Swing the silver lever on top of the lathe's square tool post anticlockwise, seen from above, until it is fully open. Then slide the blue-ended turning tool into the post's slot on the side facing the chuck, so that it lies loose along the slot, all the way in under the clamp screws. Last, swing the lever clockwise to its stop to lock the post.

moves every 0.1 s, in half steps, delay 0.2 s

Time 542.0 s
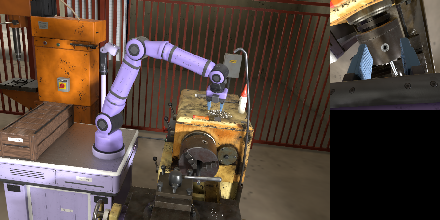C521 R568619588508595530596500473049e467556608

R518500619498450499500
R519502620500450500500
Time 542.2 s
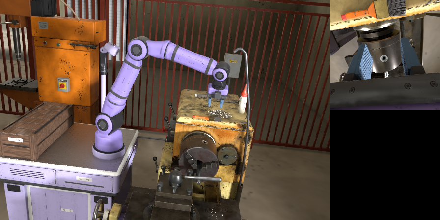C521 R570619601502595530600500493049e469556611

R518506618500450500500
R519506616500452500500
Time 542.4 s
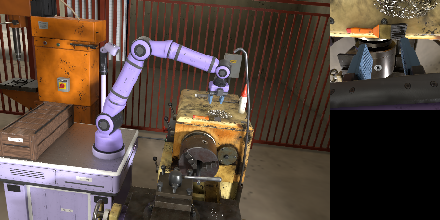C521 R572619615496596529599500513049e471557614

R520506618500452500500
R520506618501452498500
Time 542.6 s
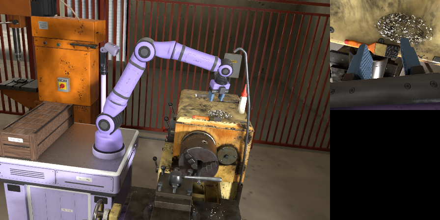C521 R575620627491596528595500532049e475558616

R520506618501452498500
R521506616500452500500
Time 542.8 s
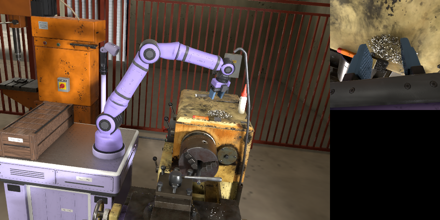C521 R577621641486596525587500549049e480560619

R521506616500452500500
R519508616501452498500
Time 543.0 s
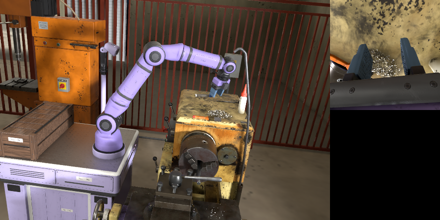C521 R580621654481596522576500564049e486563622

R521508616501452498500
R521506616501452498500
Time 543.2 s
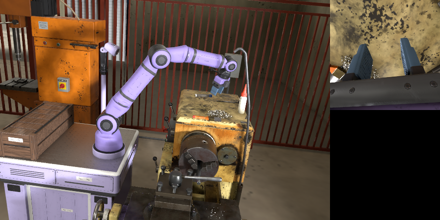C521 R583622666478596518563500578049e493567626

R521508616500452500500
R521508614500452500500
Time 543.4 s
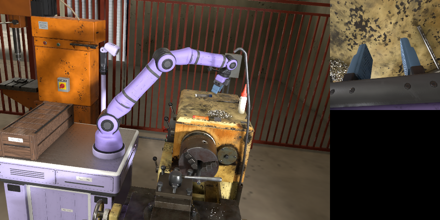C521 R585623679475596514547500588049e500572631

R523508615501452498500
R521506610501454498500
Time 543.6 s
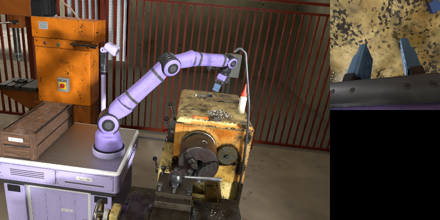C521 R588624692473596508530500595049e507579639

R517506596501460498500
R514506572501470498500
